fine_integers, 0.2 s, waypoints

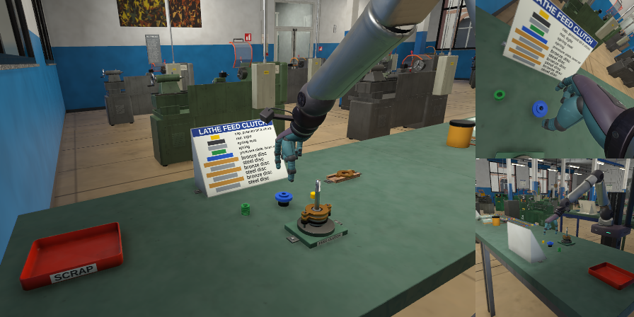R 638 -115 103, 2 3 -100, 94 -33 1, 50, tips 15 3 124, 15 93 126, 6 44 74, -10 40 66, -22 39 59. Base. Camera 73 385 395, 80 -50 -32, -54 -84 -3
63814,-11460,10344,-25517,-18153,-555,4994,1495,349,12436,1479,9331,12550,596,4355,7427,-987,4035,6559,-2151,3929,5948,0,0,0

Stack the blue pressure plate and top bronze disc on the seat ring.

61152,-10990,15574,-25156,-17695,-1821,4252,1495,750,12467,1473,8764,12558,594,4354,7415,-991,4027,6550,-2082,3931,5884,-14,14,1
